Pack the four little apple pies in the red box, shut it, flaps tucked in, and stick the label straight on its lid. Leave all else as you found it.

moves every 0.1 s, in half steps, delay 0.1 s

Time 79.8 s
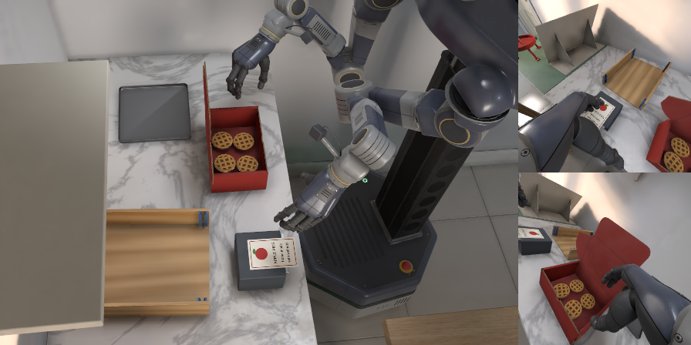C557 R509783493493596472421477443069t515505625i523590626m506588625r490539569l479539560e580800531 L533775408466584541547477585096t515512623i521394624m504394625r487393622l472396602e573767473

Rt500485498i498511499m498517500r496556549l495542546
Ri499508498m499511499r498560529l491567527
Rr500542506l492553506
Rr501519498l498527493
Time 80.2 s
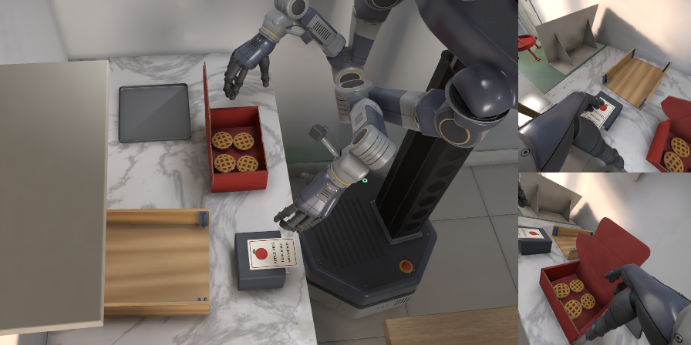C557 R509783493493596472421477443096t515488623i521605625m504606626r487599623l471596606e580800531 L533775408466584541547477585096t515512623i521394624m504394625r487393622l472396602e573767473

Rr500508499l500508496
R499494506498504499500t500513502i500491501m500492500r500491499l502493503 L494500501500504502500t500492501i500508501m500508500r500509500l500506503
R494488518493506496500t500517502i500488501m500488500l501489505 L478500503501514506500t500489501i500512501m500512500r500512500l500509505
R486480528486510493500t500515501i500487500m500488500r500489500l501491504 L461498507505524511500t500488501i500514501m500512500r500512500
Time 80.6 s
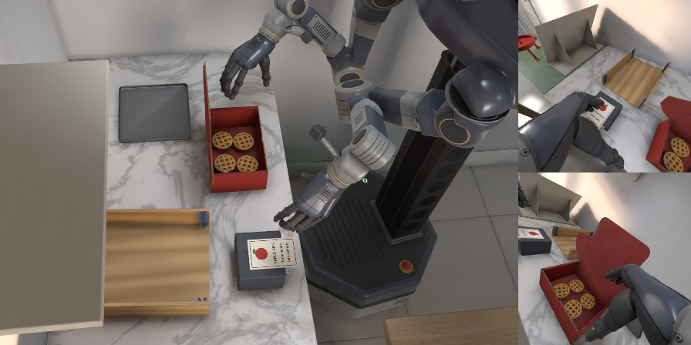C557 R509782494493595470420477445092t515494624i521599626m504602625r488600622l472598606e579800531 L532775409466584542549477584094t515508624i521400625m504398625r487398622l472399604e572767472

R477474534481512490500t500510500i500490500m500488500r500488500l500492502 L445498511508532515500t500488500i500511500m500512500r500512500l501506503
R468470538478514487500t500509500i500489500m500488500r500488500l500489501 L437498511506536517500t500488500i500511500m500512500r500512500l501509503
R456466541478514485500t500511500i500488500m500488500r500488500l500489500 L437498511507538519500t500488500i500511500m500512500r500512500l501510502
R450466539477514483500t500510500i500489500m500488500r500488500l500492499e436482517 L435498511507538519500t500488500i500511500m500512500r500512500l500511501
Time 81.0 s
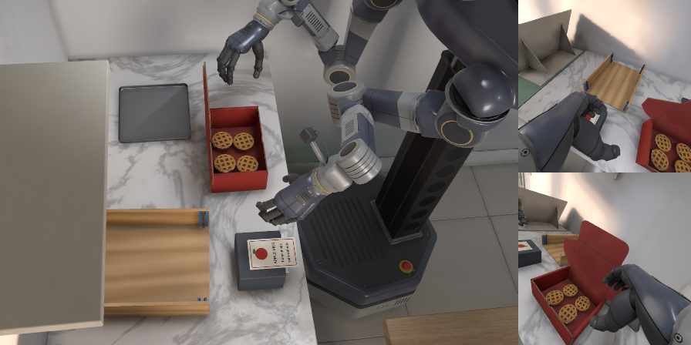C557 R501776503498589455412477458057t515511625i521582626m504584625r488583622l473581610e569798532 L518775412470577556573481565059t515491624i521417626m504416625r488416622l473412609e566765467

R444470534477514483500t500509500i500488500m500488500r500488500l500491499 L435498511507538519500t500489500i500512500m500512500r500512500l500512500
R445476527479516482500t500509500i500495500m500489500r500493500l500495500 L435498513508538519500t500490500i500510500m500511500r500511500l500512500
R447480519479518480500t500503500i500494500m500495500r500495500l500495500 L435498513508538517500t500492500m500505500r500505500l500505500e467478463
R453486509477518479500t500504500m500496500r500497500 L435498511506538517500t500498500m500504500r500503500l500505500
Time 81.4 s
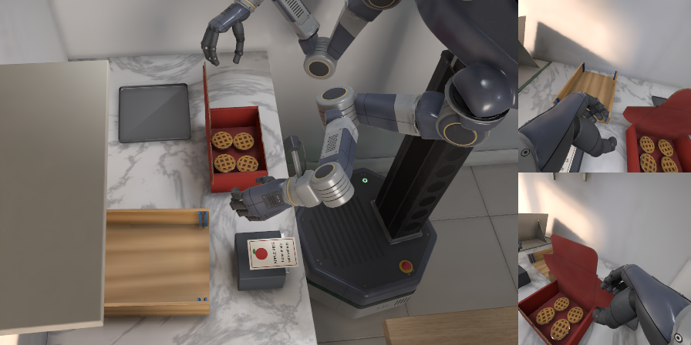C557 R491770508504582443406483470037t515521625i521573626m504572626r488572622l473574609e557794535 L505774415477571567589487543036t515479625i521429626m504428625r488428622l473425609e559761459

R460492503477518479500t500503499i500496500 L435498511507538519500i500501500m500501500
R467496500478518478500t500507498i500496499m500497499 L443498511506534517500t500496499i500503499m500503499
R470500497478518478500t500501500i500499500m500499500 L455498509505526513500t500498500i500501500m500501500
R478500495482514484500i500501500 L470498505502516510500t500496499i500502499
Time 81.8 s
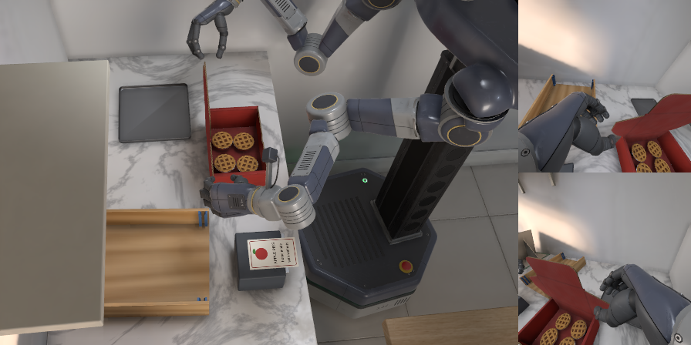C557 R482769508508569428401495485027t515526624i521568625m504569625r488570622l473572609e553792534 L492774418489565575599497517030t515476624i521432625m504431625r488430622l473428609e553757450

R491500498492508492500 Lt500500501i500499500
R500498500 L500498500500500502500
hold
hold
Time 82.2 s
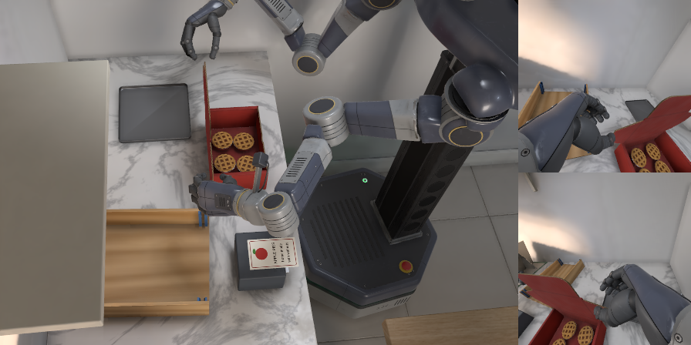C557 R479769508508564424401500490031t515524625i521569625m504569626r488570622l473572609e553792534 L489774419490564576599500512030t515475625i521431625m504431625r488430622l473428609e553757448

Lt500500499
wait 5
L504498499
hold
L504498499
hold
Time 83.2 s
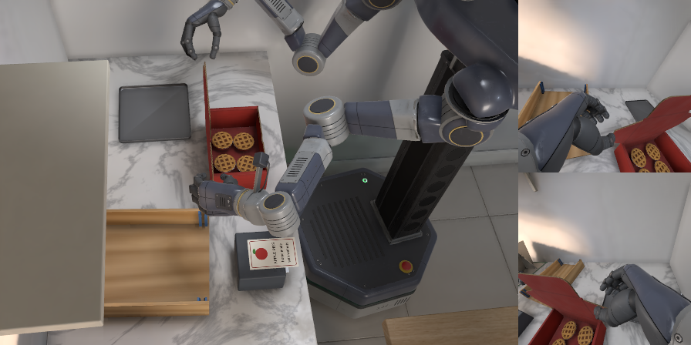C557 R479769508508565424401500490031t515524625i521569625m504569626r488570622l473572609e553792534 L490774419490564576599500512030t515475624i521431625m504431625r488430622l473428609e553757448

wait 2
Le507522488
Le519546477
Le526554469
Le527552465
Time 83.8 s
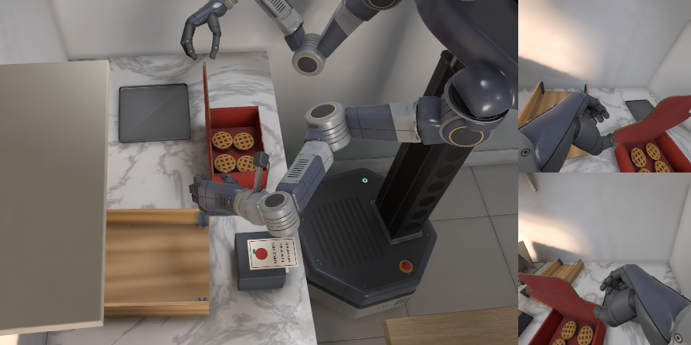C557 R479769508508565424401500490031t515524625i521569625m504569626r488570622l473572609e553792534 L490774419491565576599500512030t515475624i521431625m504431625r488430622l473428609e556765445

Le528550463
Le530546460
Le529540458
Le529536456
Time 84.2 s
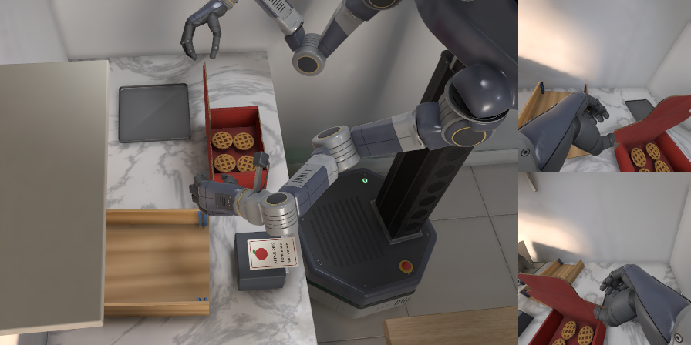C557 R479769508508565424401500490031t515524625i521569625m504569626r488570622l473572609e553792534 L490774419491565576599500512030t515475624i521431625m504431625r488430622l473428609e563775436

Le528532454
Le528528454
Le528524454
Le526520455
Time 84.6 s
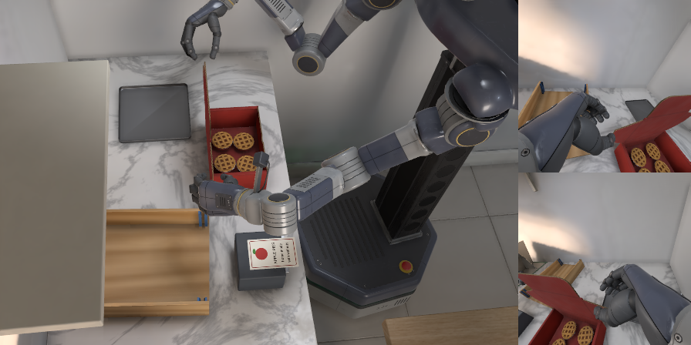C557 R479769508508565424401500490031t515524625i521569625m504569626r488570622l473572609e553792534 L490774419491565576599500512030t515475624i521431625m504431625r488430622l473428609e569781427

Le520512464
hold
hold
hold
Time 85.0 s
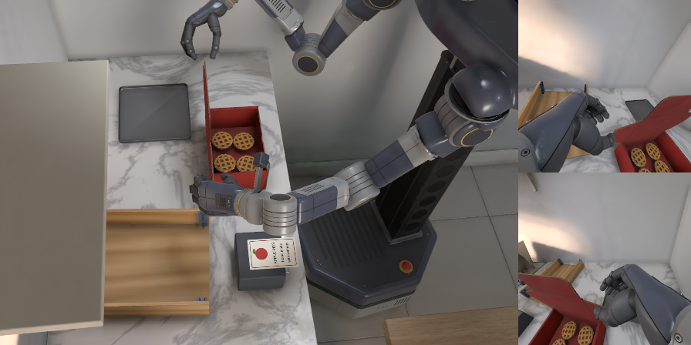C557 R479769508508565424401500490031t515524625i521569625m504569626r488570622l473572609e553792534 L490774418491564576599500512030t515475624i521431625m504431625r488430622l473428609e572783422

R502512500 L500508510
R502526500498498500500 L501516522
R502538500 L499524531
R502544500 L496528536
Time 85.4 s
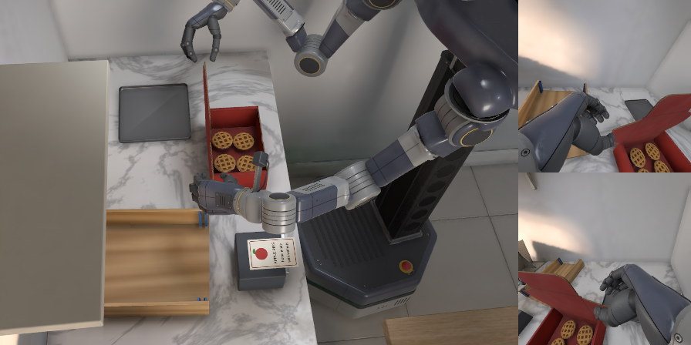C557 R479773508509564424401500489031t515524625i521569625m504569626r488570622l473572609e556793533 L489776422490564576599500512030t515475624i521431625m504431625r488430622l473428609e574785424

R501548498 L497530538
R503542497 L498526533
R504524499 L500516518
L501504506
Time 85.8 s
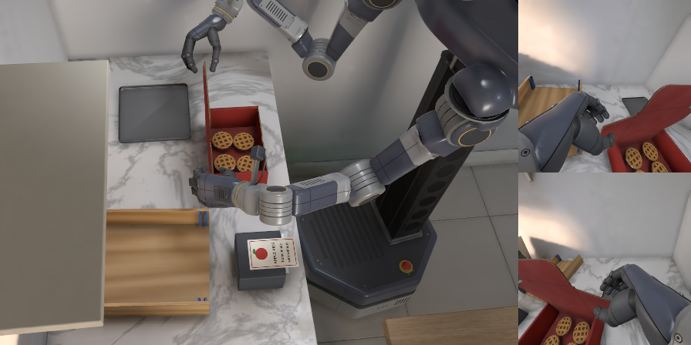C557 R479782507509564424401500489031t515524625i521569625m504569626r488570622l473572609e561795533 L488782429491564576599500512030t515475624i521431625m504431625r488430622l473428609e577788428

R502500500
Rt500506500i500496500m500495500r500496500l500496500 Lt500497500i500503500m500504500r500504500l500504500
Ri500495500r500495500l500495500 Lt500496500i500504500m500505500r500505500l500505500
Rt500506500i500495500m500494500r500495500l500495500 Li500504500m500505500r500505500l500505500
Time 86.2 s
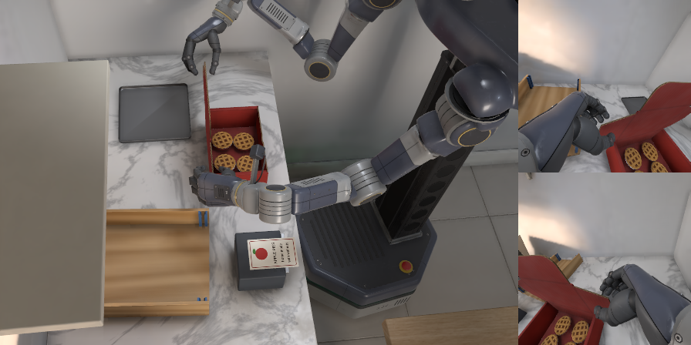C557 R479783507509564424401500489022t515529625i521566625m504565626r488566622l473568609e562795533 L488783429490564576599500512023t515473624i521434625m504435625r488434622l473432609e578788428

Rt500505500i500495500m500494500r500495500l500495500 Lt500497500i500504500m500505500r500505500l500505500
Rt500505500i500495500m500494500r500495500l500495500 Lt500497500i500504500m500505500r500505500l500505500
Rt500505500i500495500m500494500r500495500l500495500 Lt500497500i500504500m500505500r500505500l500505500
Rt500506500i500495500m500494500r500495500l500495500 Lt500497500i500504500m500505500r500505500l500505500
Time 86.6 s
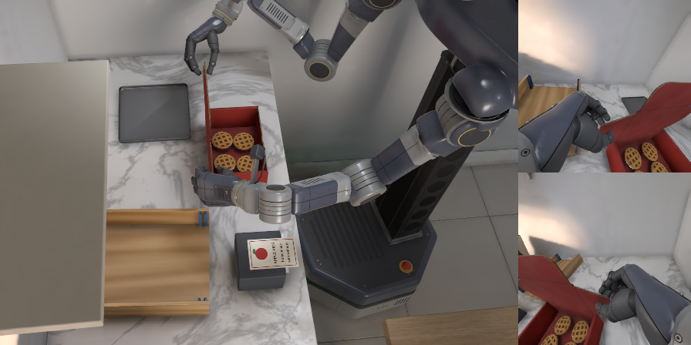C557 R479783507509564424401500489009t515534625i521560626m504557626r488560622l472562609e562795533 L488783429490564576599500512015t515469624i521439625m504441626r488440622l472438609e578788428

Rt500506500i500495500m500494500r500495500l500495500 Lt500497500i500504500m500505500r500505500l500505500
Rt500506500i500494500m500494500r500495500l500495500 Lt500496500i500504500m500505500r500505500l500505500
Rt500506500i500494500r500495500l500495500 Li500505500m500506500r500505500l500505500
Rt500503499m500498499r500494500l500494500 Lt500496500i500505500r500505500l500505500
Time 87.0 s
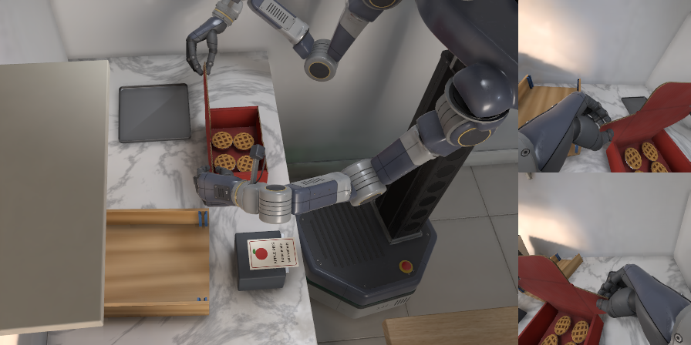C557 R479782507508564424401500489000t515538626i521554626m504553627r488555622l472557609e561795533 L488783429490564576599500512006t515466624i521443625m504446626r488445622l472444609e578788428

Rt501508497i500498499m500497498r500493500l500493500 Lt500496500i500505500r500504500
Rt501514494i500496497m500496497 Lt499496500i500505500m500501499
Rt502518493i499494497m500495497r500497499 Lt500498500i500501500m500502499r500505500l500505500
Rr501497498 Lt500494498i500503498m500504498
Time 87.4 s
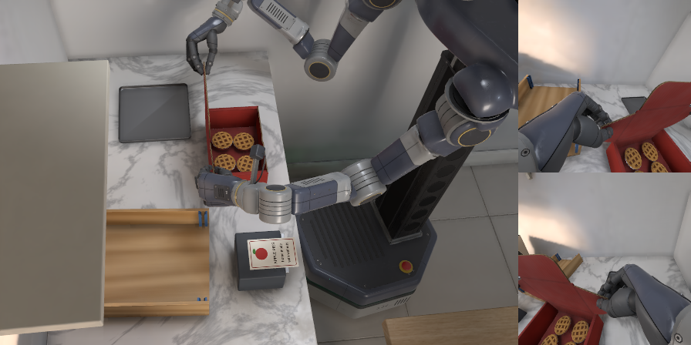C557 R479783507509564424401500489000t515540625i521553625m504553626r487550622l472550609e562795533 L488783429490564576599500512001t515463625i521447626m504448626r487451622l472449610e577788428

Rr501496498 Lt501489496i499506497m500505498
R504498501500502500500r501497499 L504500501500498500500t501487495i499506497m500505498r501503499
R513498501500516500500t501516494 L513500501500484500500t501486495i499507497m501506498
R521498501500530500500 L521500503500470500500
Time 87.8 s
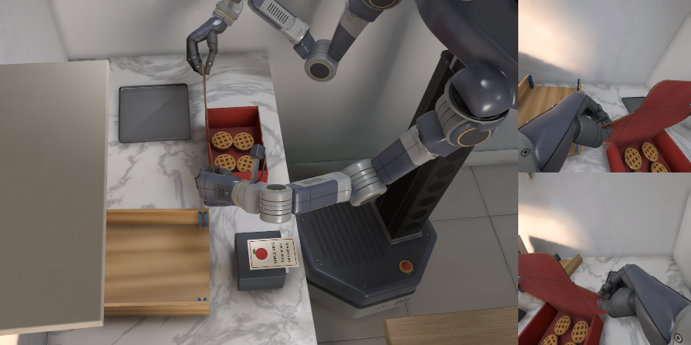C557 R480783507505564423400500493000t515540624i520553625m504553626r487550622l472550609e564796532 L489783429487564575599500517000t516462624i520448625m504449626r488452622l472451609e580789429

R527498500500538500500 L526500506500464500500
R528500497500540498500 L527500508502462500500i500506498r500503498
R528500496500540498500 L526500512502460500500
R529500491500538500500 L526500514500460498500
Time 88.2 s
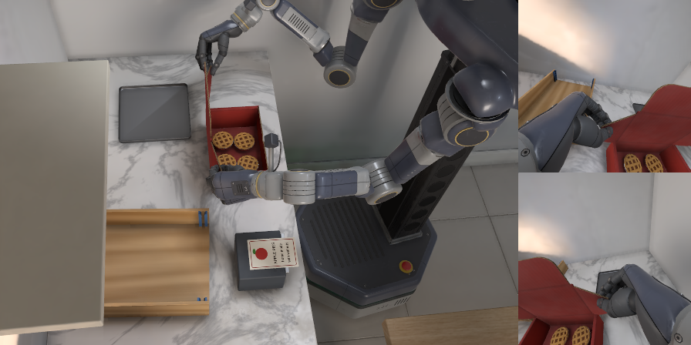C557 R484782507483565426403500522000t515540625i520553625m504553626r487551623l472550609e579799530 L493783430466564569590500544000t516462624i521449625m505449626r487452622l472451609e593795433

R530500489500538500500 L525500521500462500500
R531500484500538498500 L526500525502462500500
R532500480498538499500i500495498r501495498 L525500529502462500500
R531500474498538500500 L522500534500462500500
